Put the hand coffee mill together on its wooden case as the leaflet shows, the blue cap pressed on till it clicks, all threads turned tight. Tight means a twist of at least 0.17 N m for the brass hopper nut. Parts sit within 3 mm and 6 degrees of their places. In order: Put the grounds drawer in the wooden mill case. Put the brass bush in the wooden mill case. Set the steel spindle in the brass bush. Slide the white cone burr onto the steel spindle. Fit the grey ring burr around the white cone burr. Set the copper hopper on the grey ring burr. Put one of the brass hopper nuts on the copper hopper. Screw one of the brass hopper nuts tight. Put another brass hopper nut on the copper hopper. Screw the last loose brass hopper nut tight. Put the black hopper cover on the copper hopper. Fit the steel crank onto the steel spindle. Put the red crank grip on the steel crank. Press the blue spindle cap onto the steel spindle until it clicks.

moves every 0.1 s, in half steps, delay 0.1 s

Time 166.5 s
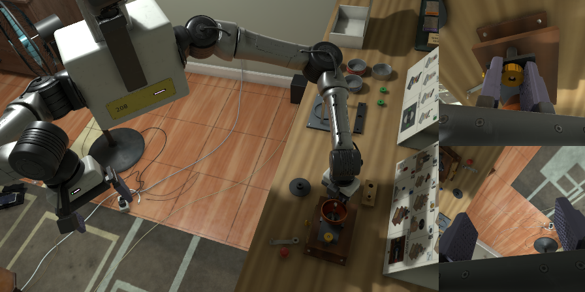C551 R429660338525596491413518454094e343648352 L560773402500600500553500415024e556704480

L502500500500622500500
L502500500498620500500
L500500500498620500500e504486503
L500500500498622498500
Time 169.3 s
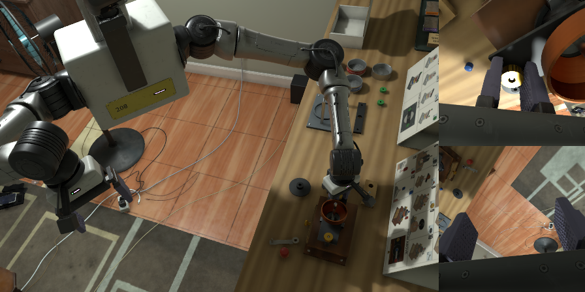C551 R429660338525596491413518454094e343648352 L561773402500600500410500456024e557702480

L500500500500516500500
L500500500500526500500
L500500500500522500500
hold
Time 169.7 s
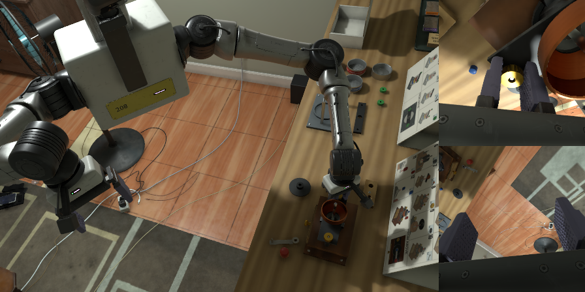C551 R429660338525596491413518454094e343648352 L561773402500600500405500467024e557701480

hold
L500500500500514500500
L500500500500526500500
L500500500500520500500
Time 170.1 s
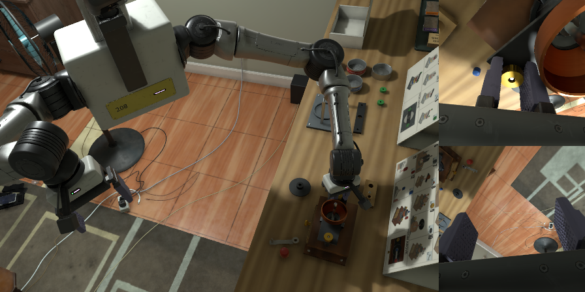C551 R429660338525596491413518454094e343648352 L561773402500600500403500477024e557701480

L500500500500508500500
hold
hold
L500500500500500500510
L500500500500500500505
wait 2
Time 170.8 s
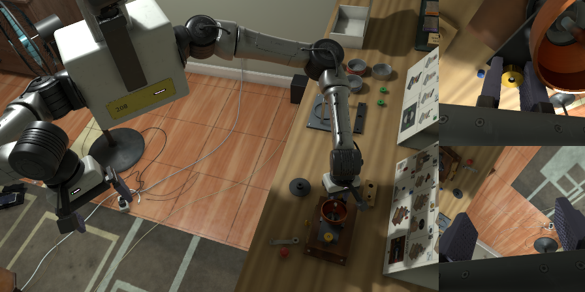C551 R429660338525596491413518454094e343648352 L561773402500600500402500480024e557701480

hold
hold
hold
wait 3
L500486500
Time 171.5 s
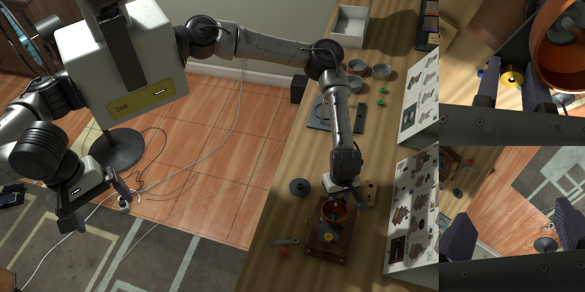C551 R429660338525596491413518454094e343648352 L561773402500600500402500480029e557701480

L497474504498498500523
L482464519488490498500
L467468537479480494500
L455492551468468488500
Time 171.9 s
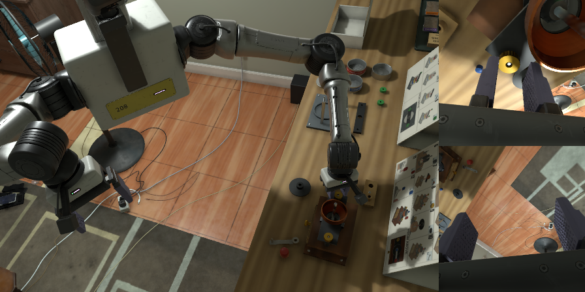C551 R429660338525596491413519454094e343648352 L557767405502600492404500473041e559698488

L450522554460460485500
L450540552456458482500
L455546549457456478500
L460548546460456475500
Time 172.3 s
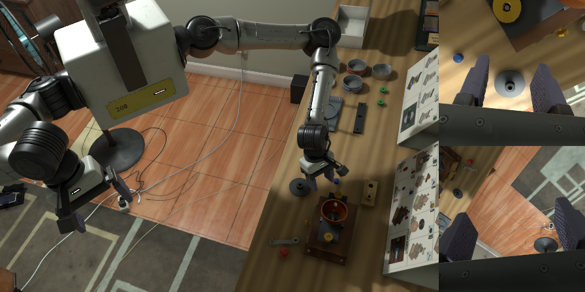C551 R429660338525596492413519454094e343648352 L548773416522592467416501446052e558698504

L462550544462456471500
L464550544467458470500
L466550543469460470500e479564492
L471544540476468474500
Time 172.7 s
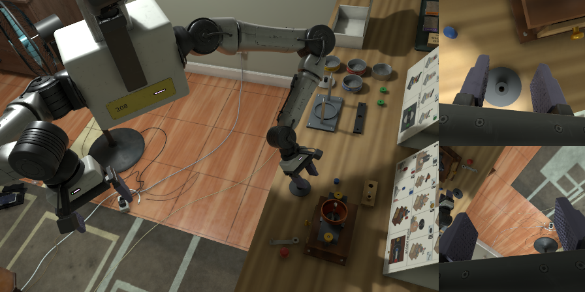C551 R429660338525596492413519454094e343648352 L540784426551575458436500423052e554709506

L476534532483476479500
L484522524490484486500
L489514514493492491500
L495506505
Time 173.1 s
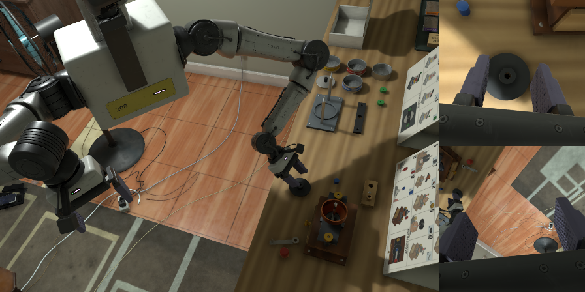C551 R429660338525596491413518454094e343648352 L536789431564565458446499416052e551717505

hold
hold
hold
L505512497500498500493
L509524493500498500485
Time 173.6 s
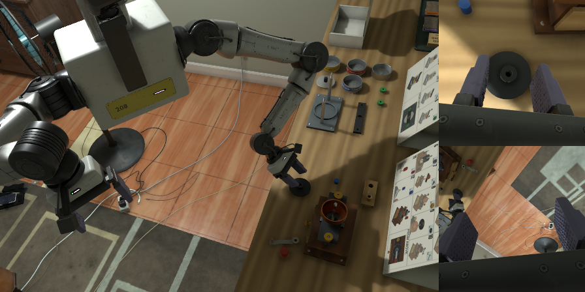C551 R429660338525596491413518454094e343648352 L536790431565564459446500416052e550718504

L514532492
L514532492502500500500
L511526494
L507518495
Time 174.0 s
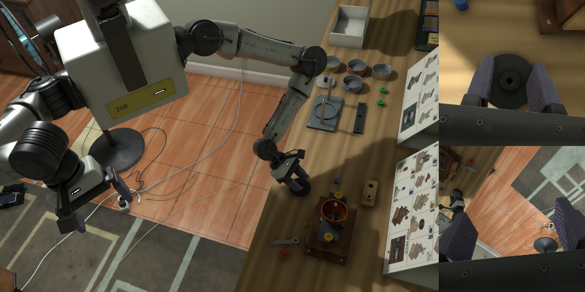C551 R429660338525596491413518454094e343648352 L538796430565564459447500415037e549721502

hold
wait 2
L500500500500500500463
hold
hold
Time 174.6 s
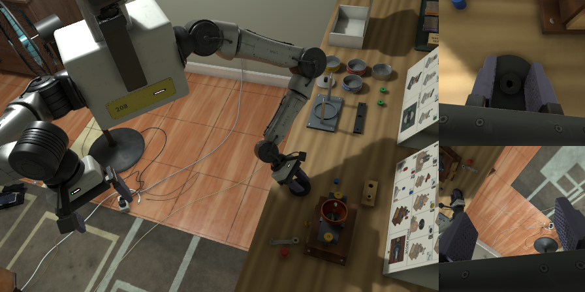C551 R429660338525596491413518454094e343648352 L539798429565565459447500415037e549721502

hold
hold
hold
hold
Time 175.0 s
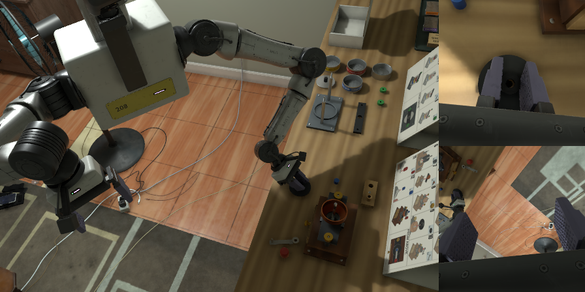C551 R429660338525596491413518454094e343648352 L539798429565565459447500415023e549721502

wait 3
L500486500
L501468496500502500500
L506444479500512500500
L511430459500524500500
L513422447498532500500
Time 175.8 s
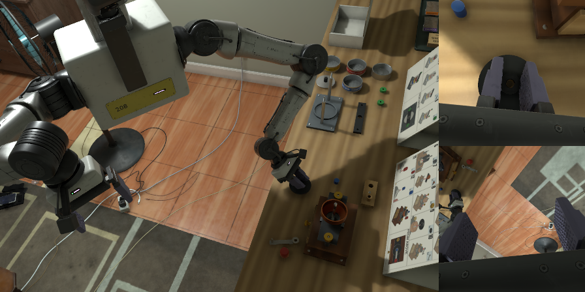C551 R429660338525596491413518454094e343648352 L539790427562565456442500418023e552715504

L511424447498536500500
L511428449500538500500
L511432451500538500500
L510434453500538500500
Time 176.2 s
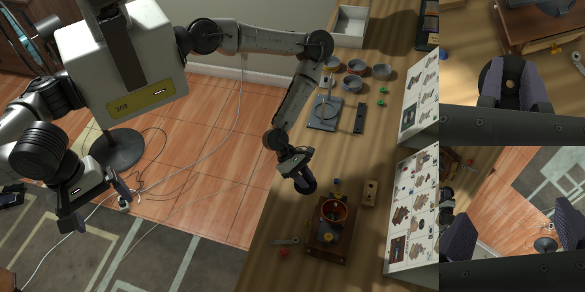C551 R429660338525596491413518454094e343648352 L542774416549565441423500436023e555705506

L508434455500538502500
L508434455500538502500
L508432453500536500500
L509432451500536500500
